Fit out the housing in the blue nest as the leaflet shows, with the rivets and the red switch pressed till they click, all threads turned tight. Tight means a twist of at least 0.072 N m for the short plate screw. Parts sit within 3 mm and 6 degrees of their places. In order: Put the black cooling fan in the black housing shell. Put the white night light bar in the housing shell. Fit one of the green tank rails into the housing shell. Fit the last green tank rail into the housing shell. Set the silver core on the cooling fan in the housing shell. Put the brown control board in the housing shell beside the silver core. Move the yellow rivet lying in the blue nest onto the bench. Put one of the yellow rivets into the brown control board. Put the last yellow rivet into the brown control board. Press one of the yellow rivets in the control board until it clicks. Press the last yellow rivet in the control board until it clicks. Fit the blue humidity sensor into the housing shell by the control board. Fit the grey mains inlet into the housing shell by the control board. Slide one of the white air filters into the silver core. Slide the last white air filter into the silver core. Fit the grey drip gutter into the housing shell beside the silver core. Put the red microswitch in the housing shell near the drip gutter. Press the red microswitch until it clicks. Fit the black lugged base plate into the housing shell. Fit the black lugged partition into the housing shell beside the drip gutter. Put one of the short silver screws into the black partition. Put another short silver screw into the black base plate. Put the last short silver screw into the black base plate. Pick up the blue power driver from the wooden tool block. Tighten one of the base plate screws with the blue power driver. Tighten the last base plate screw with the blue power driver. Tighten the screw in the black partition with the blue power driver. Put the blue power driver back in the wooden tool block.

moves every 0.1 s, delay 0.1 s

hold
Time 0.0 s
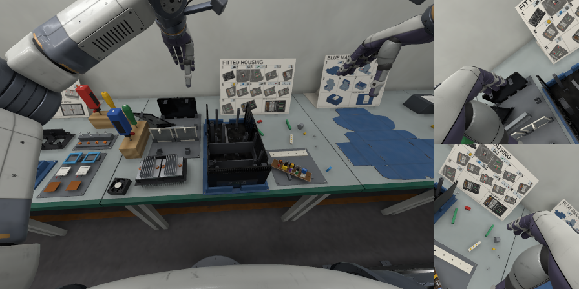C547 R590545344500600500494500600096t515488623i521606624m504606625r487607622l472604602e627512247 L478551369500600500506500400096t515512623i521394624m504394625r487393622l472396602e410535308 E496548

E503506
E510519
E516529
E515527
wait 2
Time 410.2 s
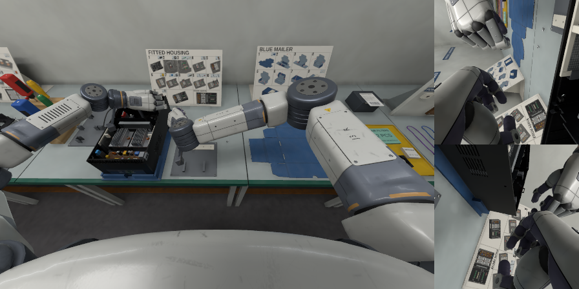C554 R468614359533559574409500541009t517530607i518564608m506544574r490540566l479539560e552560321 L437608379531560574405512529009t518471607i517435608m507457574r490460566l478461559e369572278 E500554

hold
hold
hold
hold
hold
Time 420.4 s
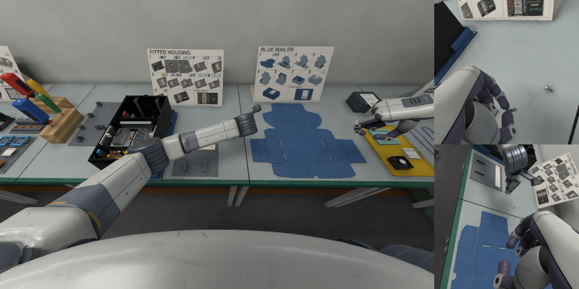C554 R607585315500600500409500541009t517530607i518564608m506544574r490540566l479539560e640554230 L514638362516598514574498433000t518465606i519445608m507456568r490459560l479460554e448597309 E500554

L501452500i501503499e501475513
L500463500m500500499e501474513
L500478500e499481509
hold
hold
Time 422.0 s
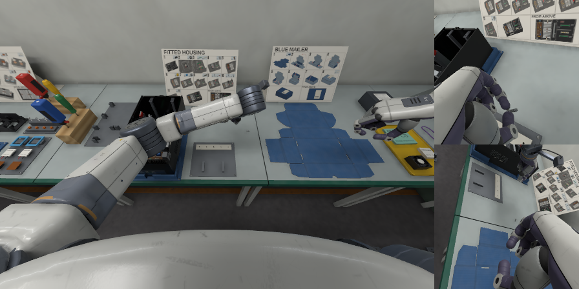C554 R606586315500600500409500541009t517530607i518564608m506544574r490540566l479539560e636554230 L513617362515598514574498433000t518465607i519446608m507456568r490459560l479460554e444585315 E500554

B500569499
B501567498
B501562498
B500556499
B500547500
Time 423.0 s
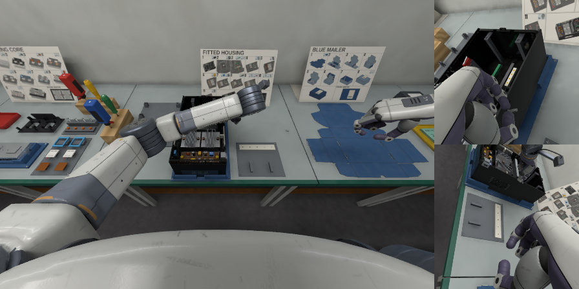C554 R607585315500600500409500541009t517530607i518564608m506544574r490540566l479539560e641554230 L514617363516598514574498433000t518465607i519446608m507456568r490459560l479460554e448585315 E500554

L501490501500502501500e498488505 B500501500
L498481503499504502500e495477509
L496482506498510503500e491472510
L497491508496515505500e489474508
L498498511495518506500e489479506
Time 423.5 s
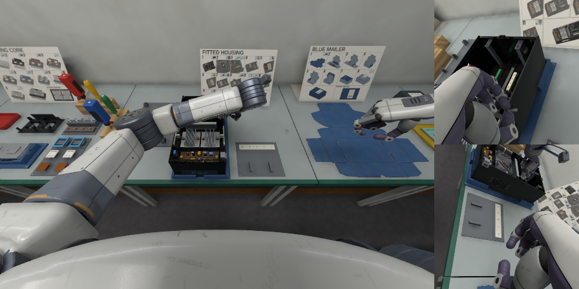C554 R607585315500600500409500541009t517530607i518564608m506544574r490540566l479539560e640554230 L513612364514598512570499429000t518465607i519446608m507456568r490459560l479460554e446578318 E500554

L498499511495519507500
L497500511495519507500
L497499511496519506500
L497500511496518506500
L497500511497518507500
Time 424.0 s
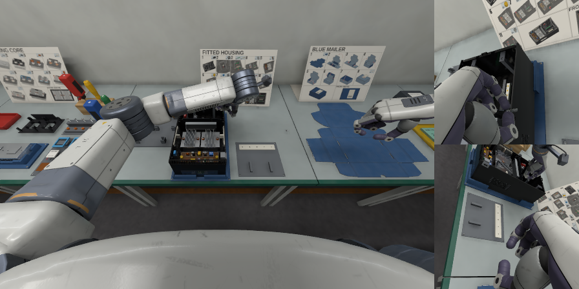C554 R607585315500600500409500541009t517530607i518564608m506544574r490540566l479539560e640554230 L512611368505600501544499410000t518465607i519446608m507456568r490459560l479460554e441571320 E500554

L498500510497519507500
L498500510497519507500
L497500511498519507500
L498500510499519507500e496489502
L498500510499519507500e495492501
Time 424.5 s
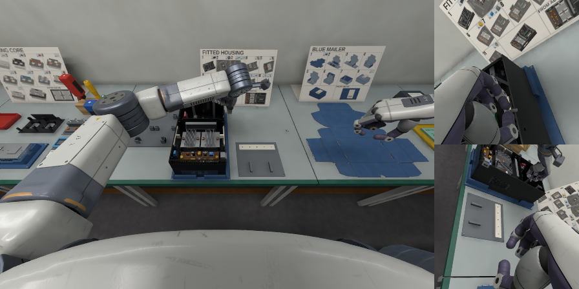C554 R607585315500600500409500541009t517530607i518564608m506544574r490540566l479539560e640554230 L510611374492600496513497401000t518465607i519446608m507456568r490459560l479460554e439567320 E500554

L498500510499519508500e497492501
L497500510500519508500
L497500509501518507500
L497500509501518507500
R498500501 L498500509502519507500e496501500
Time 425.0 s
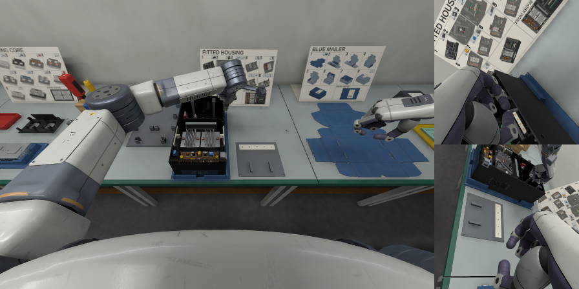C554 R607585315500600500409500541009t517530607i518564608m506544574r490540566l479539560e640554230 L508611378479598500484496401000t518465607i519446608m507456568r490459560l479460554e437563321 E500554

R491503506503501499500 L498500509502519508500
R482506513505501497500 L497501509502519507500
R471510521508502495500 L497500509503519507500
R462512527510502495500 L496500509504519507500
R457514530512503494500 L496501508504519507500
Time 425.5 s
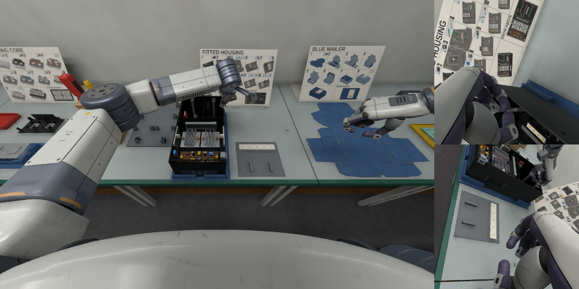C554 R600587320504600506409501543009t517530607i518564608m506544574r490540566l479539560e640553233 L506611384467594513451495413000t518465607i519446608m507456568r490459560l479460554e435563321 E500554

R457515531513503494500 L496501508504518506500t501497498m500500499
R456515531513503494500 L497501508504519506500
R456515531513503494500 L497500509505519505500t500498499i500502499
R456515532513503494500 L496501508506519505500
R455516532513503494500e491493544 L495501508506519505500t500497499m500500501
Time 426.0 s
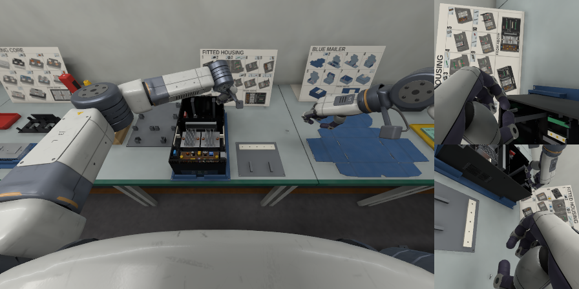C554 R580594336515596525412501547009t517530607i518564608m506544574r490540566l479539560e639551247 L505611389464588531426493433000t519465606i519446608m507456567r490459560l479460554e430562320 E500554

R455515532513503493500 L495501508506519505500i500503498r500500499
R455515532514503493500 L496501509506519504500e488497498
R455516532513503493500 L495501509507519503500m500500499e487497498
R456516532513503493500 L495501509507518503500t500496498i501504498
R456515533513503493500 L494501508507518503500m500500498r500499499l500499499
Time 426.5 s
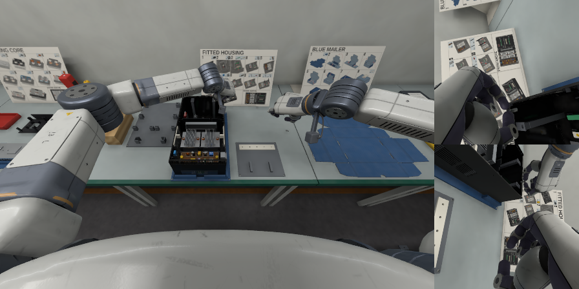C554 R558602353527586543414501552009t517530607i518564608m506544574r490540566l479539560e632549272 L503611394471581551409493460000t519465606i519446608m507456568r490459560l479460554e424562319 E500554

R455515533513503493500 L495501508507519503500r500499498
R456515533513504493500 L494501509507519502500m500500498
R456516532512504492500e455516547 L494501509507519501500t500495498l500500499
R458515532512503492500 L493501509508519501500r500499499
R461514530511503493500 L494501508508519500500m500499499l500500499
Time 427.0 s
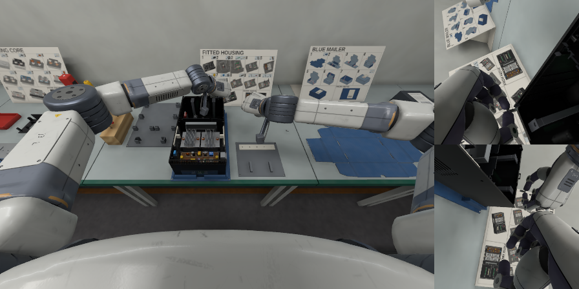C554 R537609369540571558417501556009t517530607i518564608m506544574r490540566l479539560e613556298 L501611399487572568401492490000t518464606i519446608m507456565r490458558l478459553e418562318 E500554

R469512524510503495500 L494501509508519500500i501505497
R478508517507502496500 L495500510508519500500
R489504509504501497500 L495500510508519500500
L494502509508519500500t500497498
R500500501501500500500 L494506509508519500500t500497499i500504498
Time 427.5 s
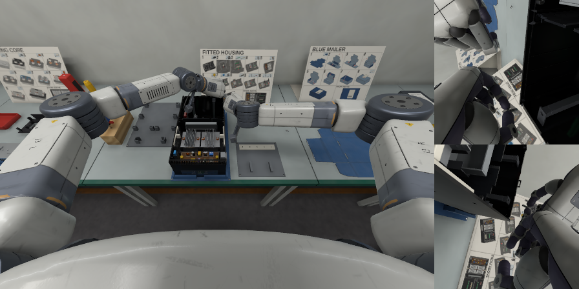C554 R523614380548559565419500559009t517530607i518564608m506544574r490540566l479539560e596563309 L499611403510563577403491520000t518464606i519446608m507455564r490457557l478459552e415566316 E500554

L495512509508517500500m500501501r500501500
L497519506505512500500t500498499i500503498m499501502r500501501l501500501
R501500500 L499523503m499501503r500501502l501501502
L500516501501501500500
Lr500500502
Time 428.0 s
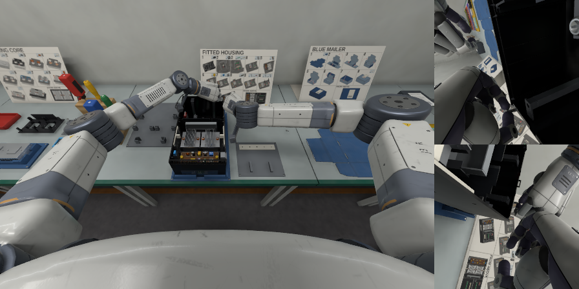C554 R523614380548559565419500559009t517530607i518564608m506544574r490540566l479539560e596563309 L498617407529555578410488541000t518465607i519446608m506456566r490458558l479459553e419579314 E500554

hold
hold
hold
hold
hold
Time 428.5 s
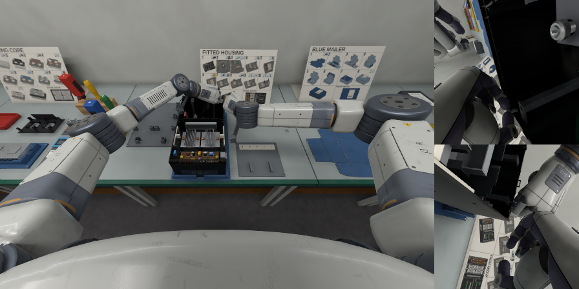C554 R523614380548559565419500559009t517530607i518564608m506544574r490540566l479539560e596563309 L498619407529555579410488541000t518465606i519446608m506456567r490458560l479460554e419580313 E500554

L501500500
R501500500
hold
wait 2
L499501499
L498502499
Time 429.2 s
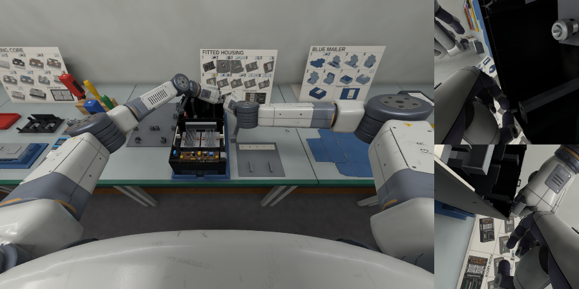C554 R524614380548559565419500559009t517530607i518564608m506544574r490540566l479539560e596563309 L498619407529555579410488541000t518465606i519446608m506456567r490458560l479460554e419580314 E500554

L498503499
L498503499
L499503499
L499502499
L500501500
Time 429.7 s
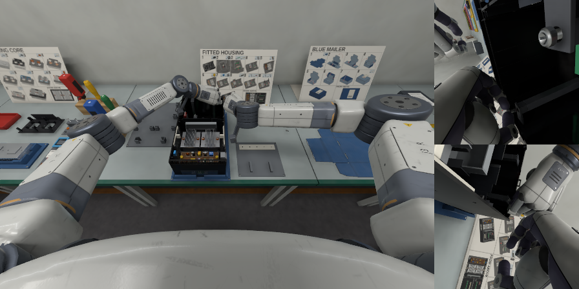C554 R524614380548559565419500559009t517530607i518564608m506544574r490540566l479539560e596563309 L497621406529555579410488541000t518465606i519446608m506456567r490458560l479460554e418581313 E500554

L501501500
L501502501
L500502500
L498501500
hold
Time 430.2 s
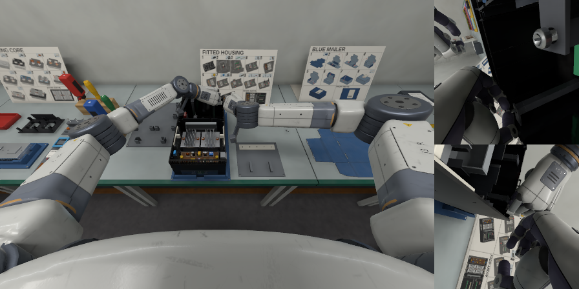C554 R523614380548559565419500559009t517530607i518564608m506544574r490540566l479539560e596563309 L497621406529555578410488541000t518465606i519446608m506456567r490458560l479460554e419581313 E500554

L499500500
L501500500
L502500499
L502500499
L501500500
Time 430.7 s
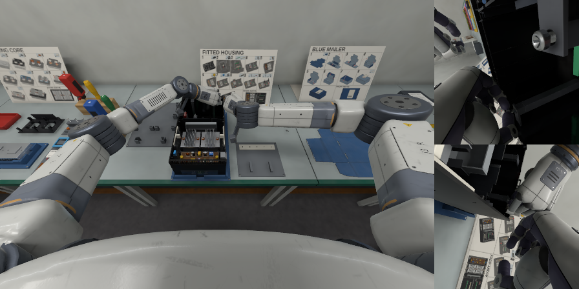C554 R523614380548559565419500559009t517530607i518564608m506544574r490540566l479539560e596563309 L497621406529555579410488541000t518465606i519446608m506456567r490458560l479460554e418581313 E500554

L500500502
L499500502
L499500502
L499501500
hold
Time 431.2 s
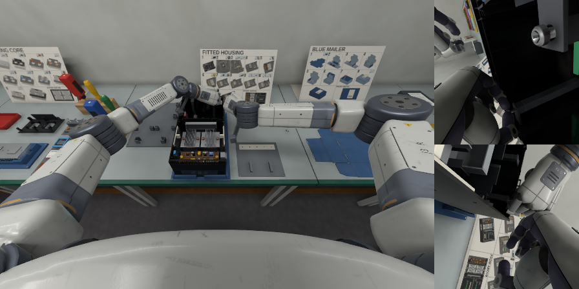C554 R523614380548559565419500559009t517530607i518564608m506544574r490540566l479539560e596563309 L497621407529555579410488541000t518465606i519446608m506456567r490458560l479460554e419581313 E500554

L499501498e497497500
L500501498
hold
L502501500
L502500501
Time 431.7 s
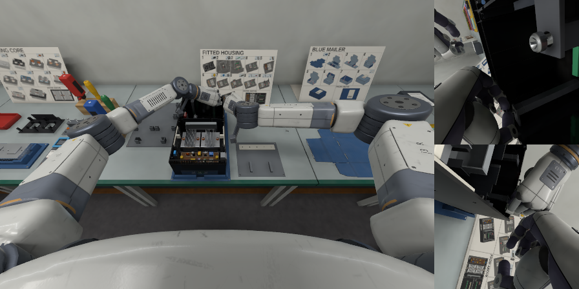C554 R524614380548559565419500559009t517530607i518564608m506544574r490540566l479539560e596563309 L497622406529555579410488541000t518465606i519446608m506456567r490458560l479460554e418581313 E500554

hold
L500500501
L499500501
L498500500
hold
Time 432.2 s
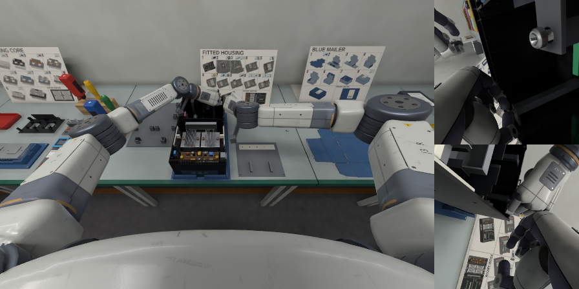C554 R524614380548559565419500559009t517530607i518564608m506544574r490540566l479539560e596563309 L497622407529555579410488541000t518465606i519446608m506456567r490458560l479460554e419581313 E500554

hold
L501500499
hold
L501501499
hold
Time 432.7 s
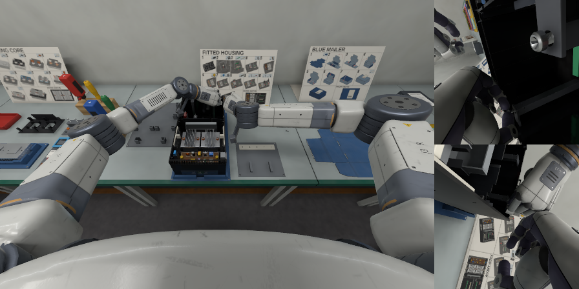C554 R523614380548559565419500559009t517530607i518564608m506544574r490540566l479539560e596563309 L497622406529555579410488541000t518465606i519446608m506456567r490458560l479460554e418581313 E500554

L500501501
L500500502
hold
hold
L500500499
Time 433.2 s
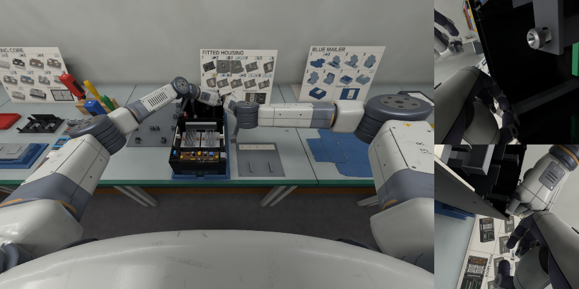C554 R524614380548559565419500559009t517530607i518564608m506544574r490540566l479539560e596563309 L497622407529555578410488541000t518465606i519446608m506456567r490458560l479460554e419581313 E500554

hold
hold
hold
L499500500
L498500500
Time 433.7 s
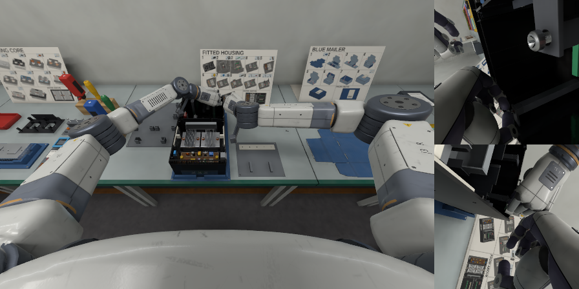C554 R524614380548559565419500559009t517530607i518564608m506544574r490540566l479539560e596563309 L497622406529555579410488541000t518465606i519446608m506456567r490458560l479460554e419581313 E500554

hold
L499500500
L499501501
hold
L499501500
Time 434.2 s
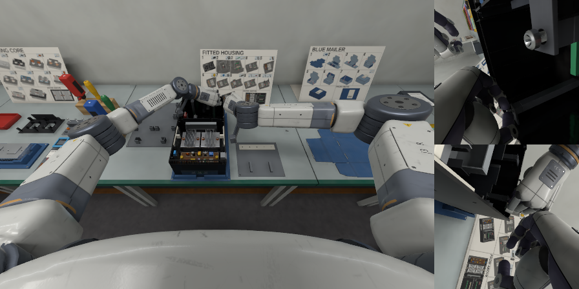C554 R523614380548559565419500559009t517530607i518564608m506544574r490540566l479539560e596563309 L496622407529555579410488541000t518465606i519446608m506456567r490458560l479460554e418581313 E500554

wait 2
Lt500499500i500502499
Lt500501500i500501500
Lt500502500i500498500
Lt500505500i499495500
Lt500507501i499489499m500500502r500501501l500500501
Lt500504500r500500502l500501503
Li499495500m500499503r500500502l500501504
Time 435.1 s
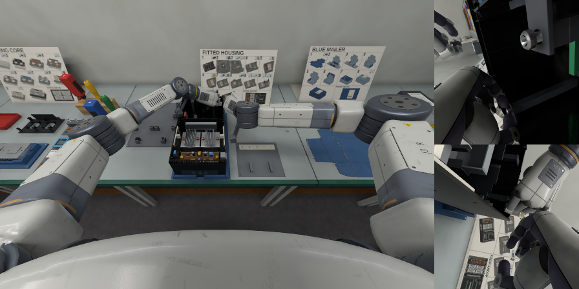C554 R524614380548559565419500559009t517530607i518564608m506544574r490540566l479539560e596563309 L496623407529555579410488541006t518470607i518440608m506456568r490458561l479460554e418581313 E500554

Lm500500505r500500502l500501504
L500497500r499500502l500500502
L500491500m500500502l500500501
L500482500m500500501r500500502
L500475500m500500501
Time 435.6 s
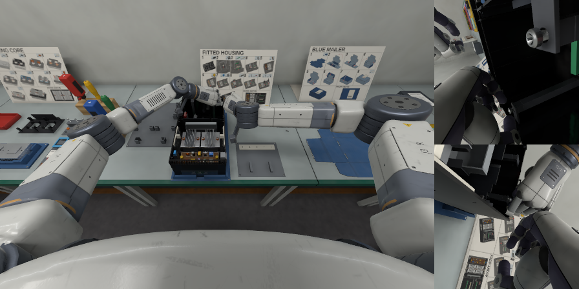C554 R524614380548559565419500559009t517530607i518564608m506544574r490540566l479539560e596563309 L496621407529555579410488541010t518471606i517435608m506456573r490458564l478461559e418581313 E500554

L500472500r500501501
L500474500r500501501e494483503
L500481500
hold
hold
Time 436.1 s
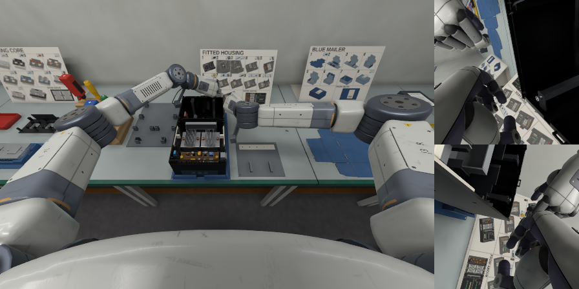C554 R524614380548559565419500559009t517530607i518564608m506544574r490540566l479539560e596563309 L496609407529555579410488541010t518471606i517435608m506457574r490460566l478461559e415574314 E500554

hold
hold
B500499499
B500496491
B500491476
B500485459
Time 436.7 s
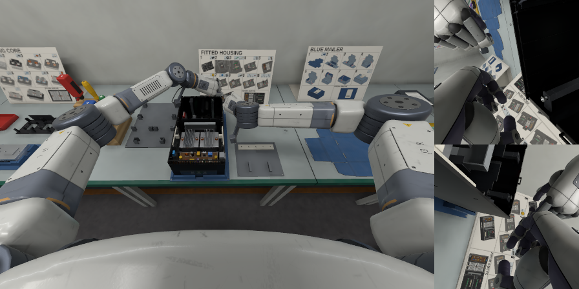C554 R524614380548559565419500559009t517530607i518564608m506544574r490540566l479539560e596563310 L496609407529555579410489541010t518471606i517435608m506457574r490460566l478461559e415574314 E500554

B500480444
B501477434
R501500500 B503475429
B504475429
L499500500 B505477435
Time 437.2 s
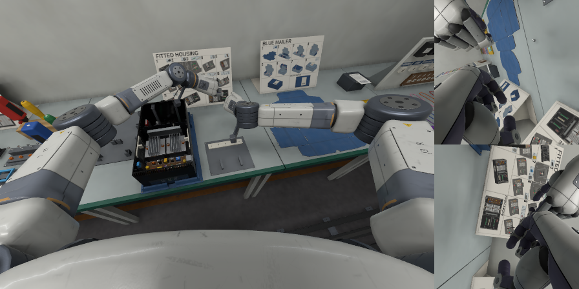C554 R523614380548559565419500559009t517530607i518564608m506544574r490540566l479539560e592563312 L496609407529555578410488541010t518471606i517435608m506457574r490460566l478461559e411574312 E500554

B505481445
B504486459
B503492476
hold
hold
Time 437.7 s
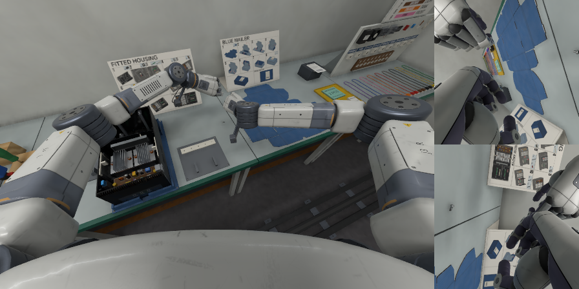C554 R523614380547559565419499559009t517530607i518564608m506544574r490540566l479539560e595563310 L496609407528555579410488541010t518471606i517435608m506456574r490460566l478461559e414573314 E500554

hold
hold
hold
hold
hold
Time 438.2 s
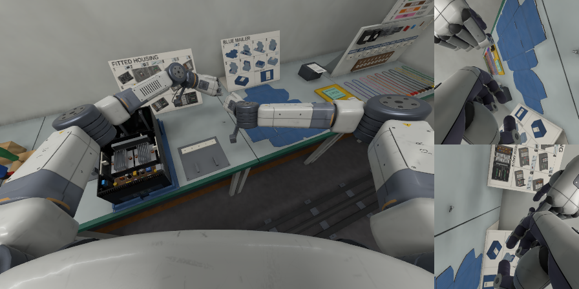C554 R523614380548559565419500559009t517530607i518564608m506544574r490540566l479539560e596563309 L496609407529555579410488541010t518471606i517435608m506456574r490460566l478461559e415573314 E500554

hold
hold
hold
R509497493498500502500 L501502500498496500500
R519493486495500504500 L502504499496492500500t499499500i500501500
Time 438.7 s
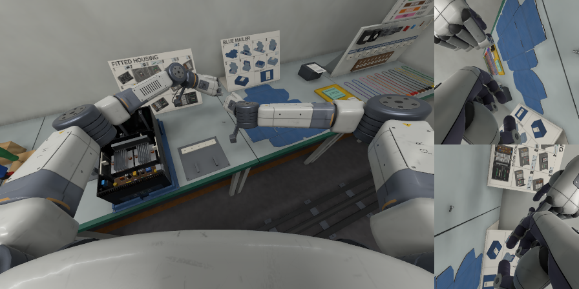C554 R523614380548559565419500559009t517530607i518564608m506544574r490540566l479539560e596563309 L496609407529555579410488541010t518471606i517435608m506456574r490460566l478461559e415574314 E500554

R531488478492500506500 L504506498493488500500
R538486473490500507500 L505507497491485500500
R542484470489500507500e545482464 L505508497491483500500
R543484469489500508500e544480459 L505509497491482501500
R543484468489500508500 L504509498490482500500
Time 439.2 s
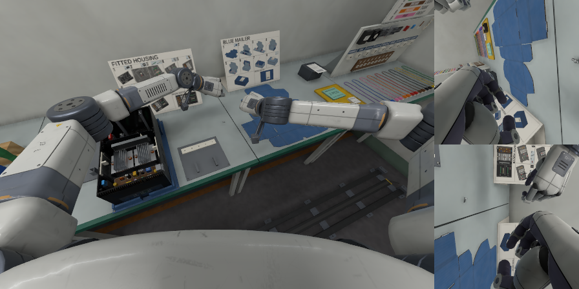C554 R540608368540573556419500559009t517530607i518564608m506544574r490540566l479539560e613557298 L497613406510565575402492520009t517470606i517435608m506456574r490460566l478461559e415568316 E500554

R544485468488500508500 L504508498490482500500
R545484468488500508500 L504509498490482499500e513483506
R545484468488500508500 L505509498490482499500
R544484468488500508500 L504509499490482499500
R544484468488500509500 L504509499490482498500
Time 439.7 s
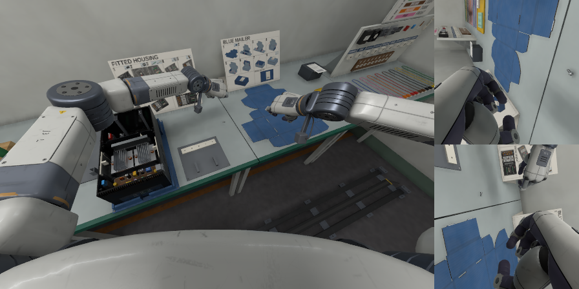C554 R561601351529587541419500559009t517530607i518564608m506544574r490540566l479539560e632550272 L498618404489577563401493491009t517470606i517435608m506456574r490460566l478461559e421560319 E500554

R544485469488500509500 L504509499490482497500
R544485469488500508500 L504510499490482497500
R545485469488500508500 L503510499491482497500
R545485469488500508500 L503510499492482496500
R545485469488500508500 L503510499492482495500
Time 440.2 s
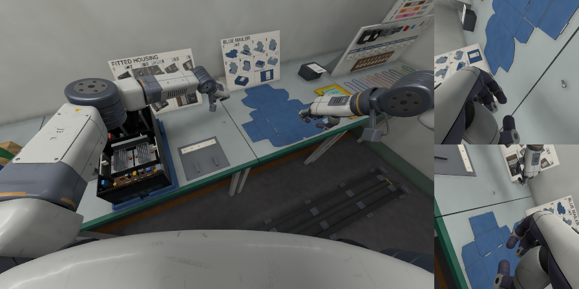C554 R582594334516596523419499559009t517530607i518564608m506544574r490540566l479539560e639551245 L500623403476587544408494462009t517470606i517435608m506456574r490460566l478461559e429560320 E500554

R544485469488500508500 L503510499492482495500
R543486471488500507500 L503510499492483494500
R540487472489500507500 L502509499492482494500e511502500
R532490478491500506500e499506485 L502509499493482493500e511502501
R524493483493500504500 L502509499494482493500e510503501
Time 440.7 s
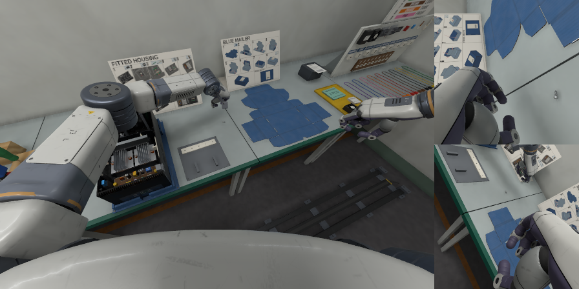C554 R602587319503600505419499559009t517530607i518564608m506544574r490540566l479539560e640554228 L501628402475594524423495436009t517470606i517435608m506456574r490460566l478461559e435562321 E500554

R513496491 L502511499494483493500e509506500
R505499497498500500500 L502511499494483493500
L501511499495482492500
R500500501499500500500 L501510499496482491500
L501509498496482491500
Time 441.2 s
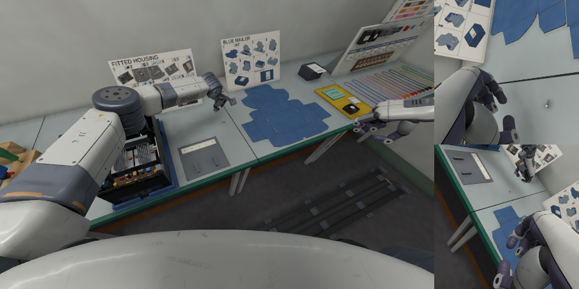C554 R606586315500600500419500559009t517530607i518564608m506544574r490540566l479539560e639555225 L502633400483598508446497416009t517470606i517435608m506456574r490460566l478461559e439565321 E500554

L501510498496482491500
L501510498497483491500
L501510498498483491500
L501510498498483491500
L500511497498482490500e499505500
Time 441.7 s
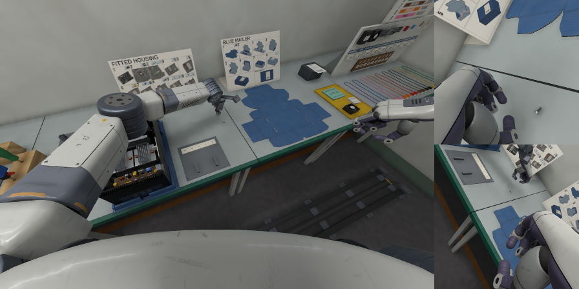C554 R606585316500600500419500559009t517530607i518564608m506544574r490540566l479539560e639555226 L503638399498600499473498404009t517470606i517435608m506456574r490460566l478461559e439569320 E500554

L500510497499482490500
L500510497499482491500
L501510497499483491500
L501510498499484491500
L501508498499487493500
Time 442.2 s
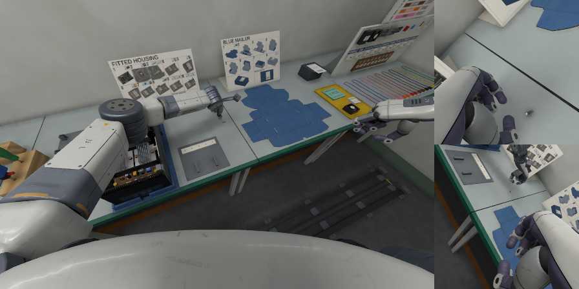C554 R606585316500600500419500559009t517530607i518564608m506544574r490540566l479539560e639555226 L504643398515599499503498400009t517470606i517435608m506456574r490460566l478461559e439572319 E500554

L500506499499491495500
L500503499500495497500
L500501500500498499500
hold
hold
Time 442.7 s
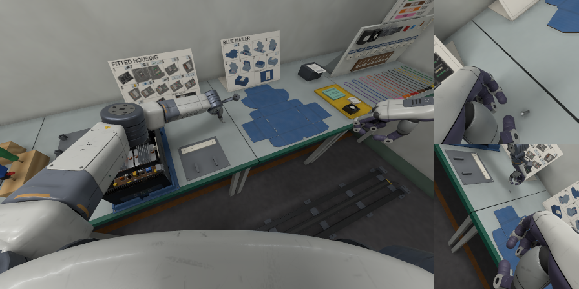C554 R607585316500600500419500559009t517530607i518564608m506544574r490540566l479539560e639555226 L505645397521598500514497401009t517470606i517435608m506456574r490460566l478461559e438575318 E500554

hold
L505507501499503500500
L509514503499506500500
L509518503
L505516502500503500500
L502514500
